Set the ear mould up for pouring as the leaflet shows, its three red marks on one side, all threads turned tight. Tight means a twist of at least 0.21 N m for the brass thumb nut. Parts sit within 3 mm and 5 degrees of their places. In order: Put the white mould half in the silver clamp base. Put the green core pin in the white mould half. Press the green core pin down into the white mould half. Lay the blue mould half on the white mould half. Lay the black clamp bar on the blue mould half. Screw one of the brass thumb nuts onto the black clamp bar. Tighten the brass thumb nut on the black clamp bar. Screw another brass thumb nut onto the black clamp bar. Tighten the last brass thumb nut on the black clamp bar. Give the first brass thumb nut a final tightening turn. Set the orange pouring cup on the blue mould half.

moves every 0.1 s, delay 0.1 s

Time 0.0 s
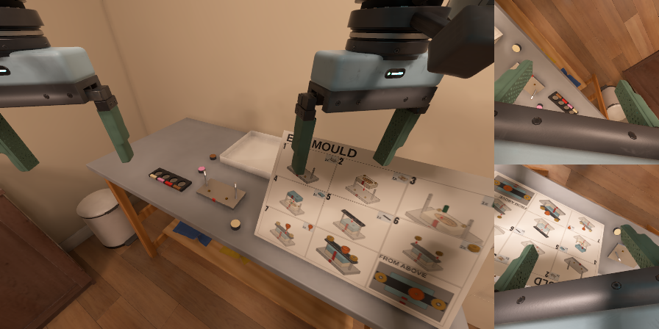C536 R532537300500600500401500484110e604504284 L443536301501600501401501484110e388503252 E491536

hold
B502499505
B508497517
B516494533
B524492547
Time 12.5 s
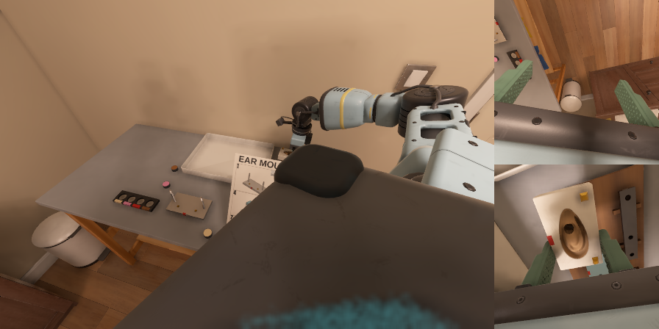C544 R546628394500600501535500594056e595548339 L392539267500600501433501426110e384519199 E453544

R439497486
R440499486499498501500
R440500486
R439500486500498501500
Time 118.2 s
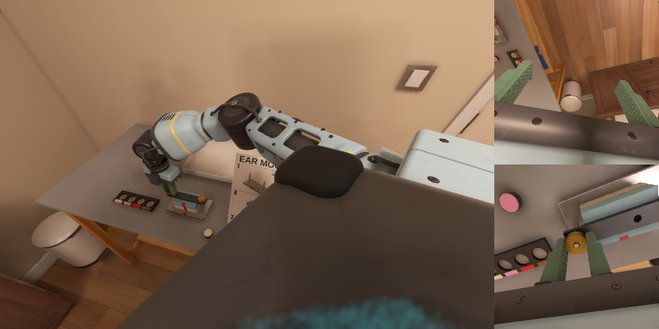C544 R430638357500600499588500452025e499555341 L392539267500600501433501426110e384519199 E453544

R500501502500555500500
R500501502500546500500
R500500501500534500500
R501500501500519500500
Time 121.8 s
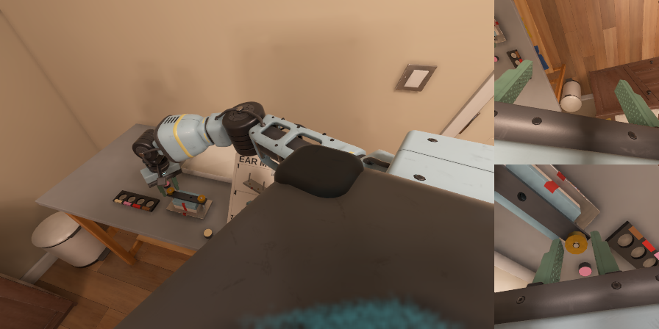C544 R430639358500600499426500433037e500560341 L392539267500600501433501426110e384519199 E453544

hold
hold
R500500500500502500500
R500500500500513500500
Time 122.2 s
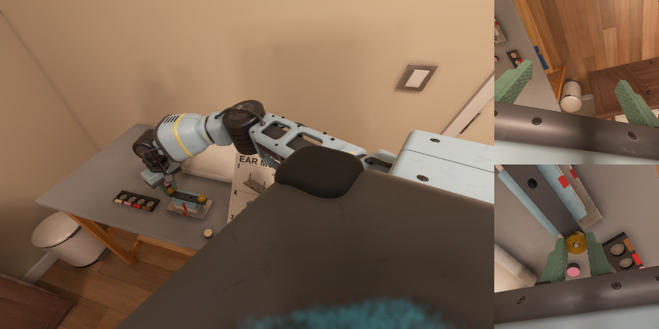C544 R430638358500600499438500421025e501559341 L392539267500600501433501426110e384519199 E453544

R500500500500526500500
R500500500500540500500
R500500500500551500500
R500500500500555500500
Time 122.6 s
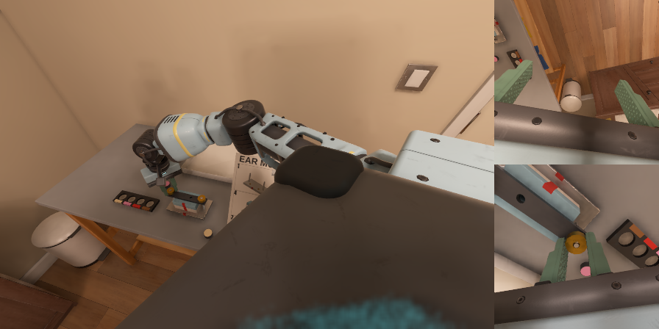C544 R430638358500600500414500449025e501559341 L392539267500600501433501426110e384519199 E453544

R500500500500555500500
R500500499500556500500
R499500499500556500500e498496499
R499500499500556500500
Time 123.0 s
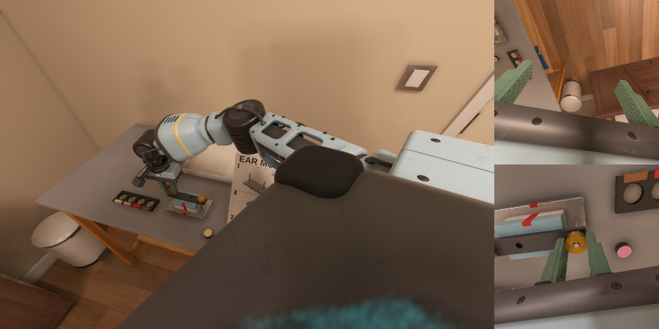C544 R430638358500600500404500528025e501558341 L392539267500600501433501426110e384519199 E453544

R499500500500556500500
R499500500499556500500
R498500500499556500500
R498500500500556500500
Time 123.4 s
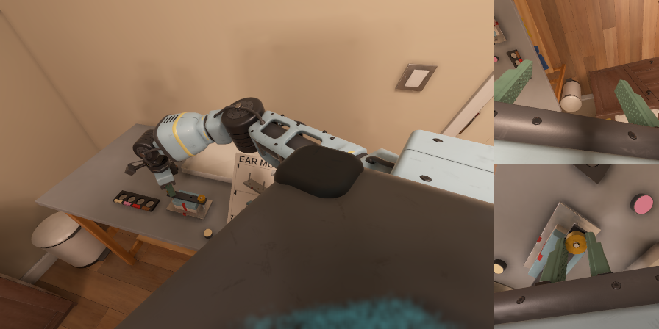C544 R430638358500600500457500590025e500557341 L392539267500600501433501426110e384519199 E453544

R498500500500557500500
R498500501500556500500e498496498
R498500501500556500500
R498500501500556500500
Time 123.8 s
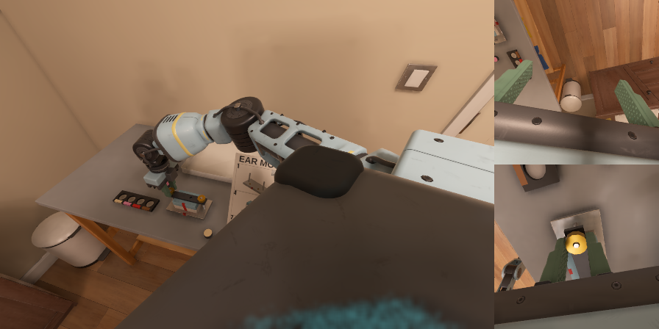C544 R430639358500600499529500596025e500557341 L392539267500600501433501426110e384519199 E453544

R498500502500556500500
R498500502500556500500
R499501502500556500500
R499501502501556500500
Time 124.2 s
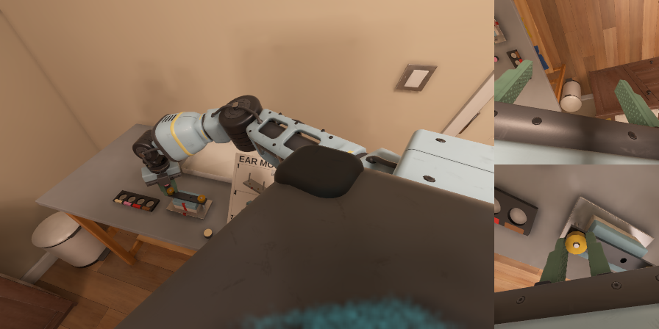C544 R430639357500600499595500532025e499556341 L392539267500600501433501426110e384519199 E453544

R499501502501556500500
R499501502500556500500e497495499
R500501502500556500500
R500501502500556500500
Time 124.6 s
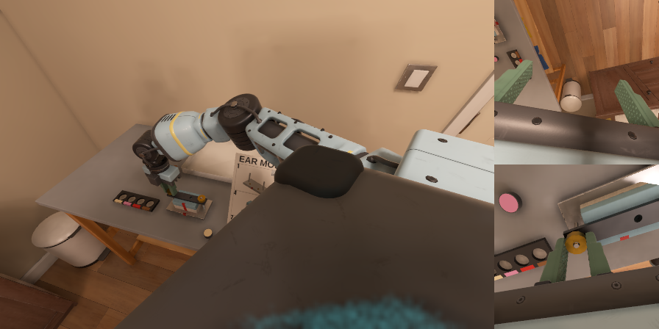C544 R430639357500600499587500451025e499555340 L392539267500600501433501426110e384519199 E453544

R500501502500554500500
R500501502500546500500
R501501502500535500500
R501500501500519500500
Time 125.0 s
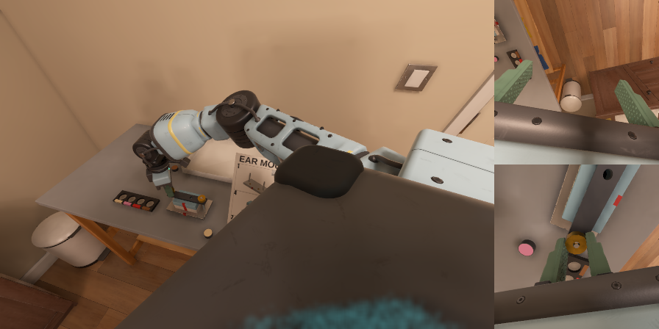C544 R430639358500600499528500404025e498553340 L392539267500600501433501426110e384519199 E453544

hold
hold
hold
R501500501500487500512
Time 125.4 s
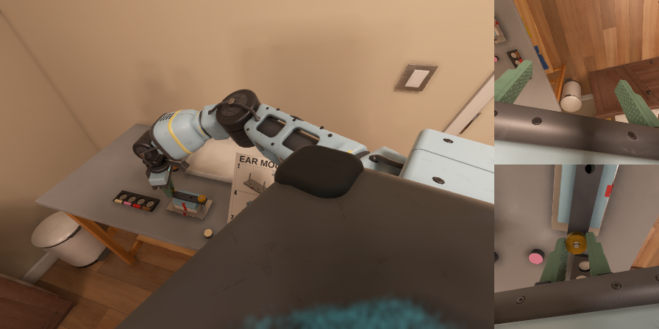C544 R430639357499600500512500401025e498553340 L392539267500600501433501426110e384519199 E453544

R501500501500472500500
R500501501500459500500
R500501500500449500500
R500500499501444500500
